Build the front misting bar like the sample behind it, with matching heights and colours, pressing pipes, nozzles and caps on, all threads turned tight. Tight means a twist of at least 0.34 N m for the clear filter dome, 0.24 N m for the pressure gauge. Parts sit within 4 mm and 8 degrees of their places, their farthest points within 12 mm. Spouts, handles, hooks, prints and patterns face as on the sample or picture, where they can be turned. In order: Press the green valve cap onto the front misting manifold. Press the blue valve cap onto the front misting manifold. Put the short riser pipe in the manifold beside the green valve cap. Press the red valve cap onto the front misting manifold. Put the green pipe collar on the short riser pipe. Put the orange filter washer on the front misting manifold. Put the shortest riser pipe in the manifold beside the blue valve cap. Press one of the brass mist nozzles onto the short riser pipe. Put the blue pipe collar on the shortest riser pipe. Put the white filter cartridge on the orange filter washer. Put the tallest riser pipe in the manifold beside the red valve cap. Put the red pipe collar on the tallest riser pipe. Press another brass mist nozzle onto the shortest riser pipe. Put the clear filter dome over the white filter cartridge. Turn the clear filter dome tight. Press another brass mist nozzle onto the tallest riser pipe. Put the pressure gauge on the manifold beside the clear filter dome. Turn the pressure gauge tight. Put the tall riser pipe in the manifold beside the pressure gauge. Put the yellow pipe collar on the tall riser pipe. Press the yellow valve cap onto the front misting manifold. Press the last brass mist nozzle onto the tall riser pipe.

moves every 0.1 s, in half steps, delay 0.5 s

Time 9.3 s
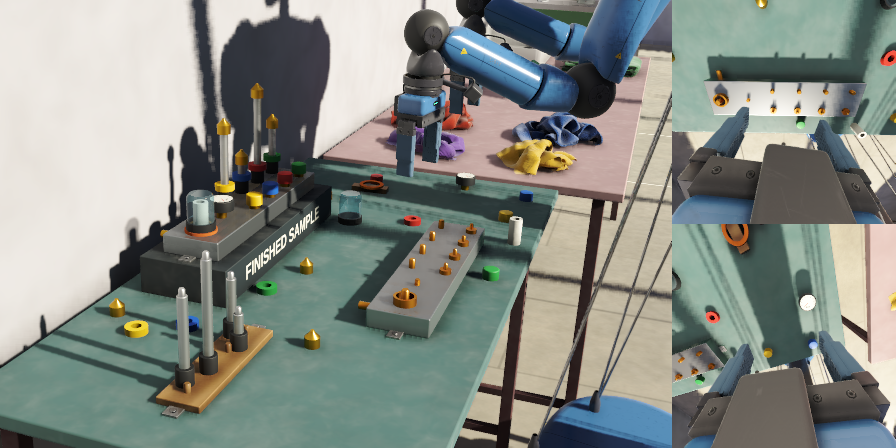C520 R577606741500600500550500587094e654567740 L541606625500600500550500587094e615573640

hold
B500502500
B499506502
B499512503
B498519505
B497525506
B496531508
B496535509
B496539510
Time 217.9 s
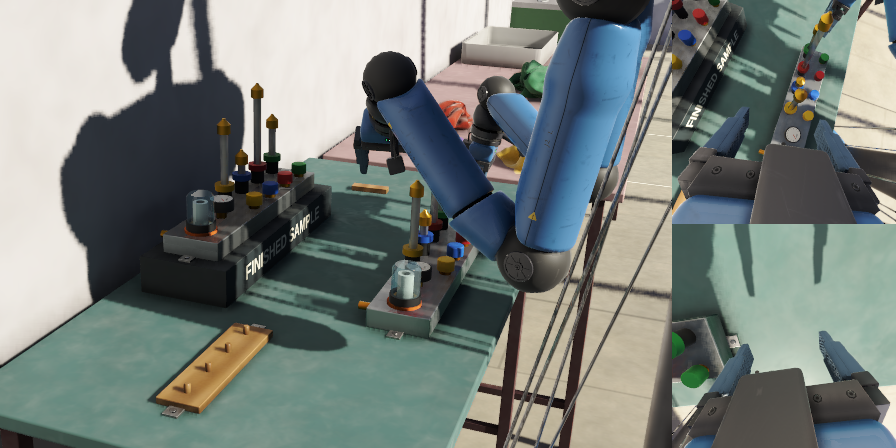C520 R578646699487599504531500595094e616607625 L529600602512577563598500481094e571606528

hold
hold
hold
hold
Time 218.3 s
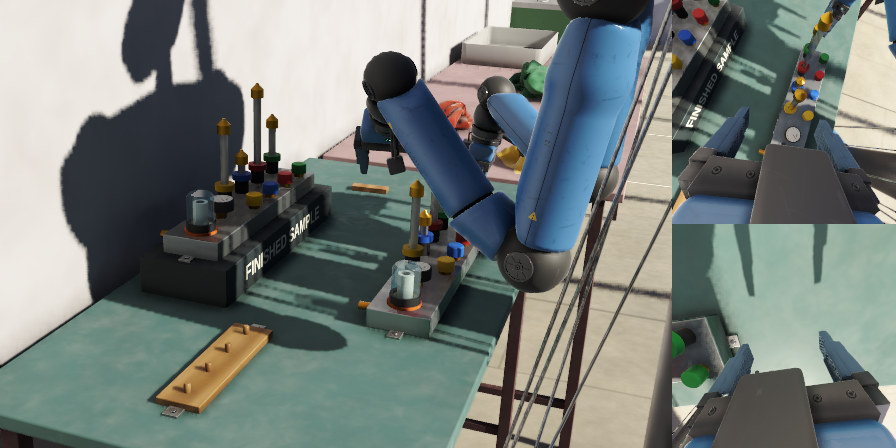C520 R578646699487599504531500595094e616607625 L529600602512577563598500481094e571606528

hold
hold
hold
hold
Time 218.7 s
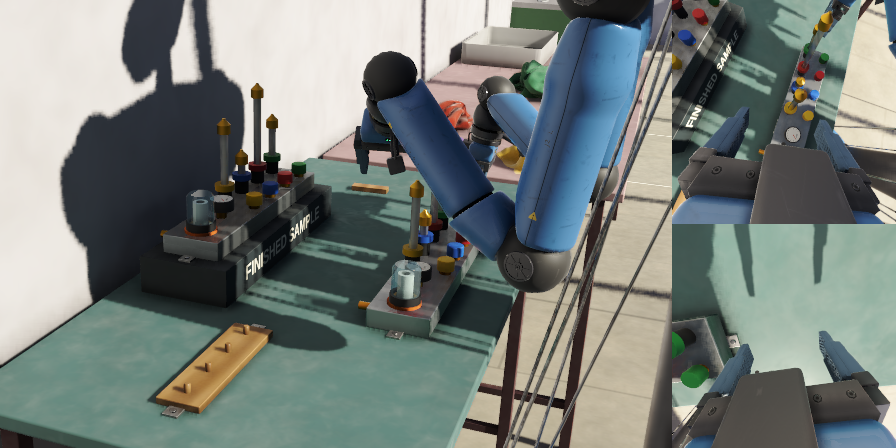C520 R578646699487599504531500595094e616607625 L529600602512577563598500481094e571606528

done
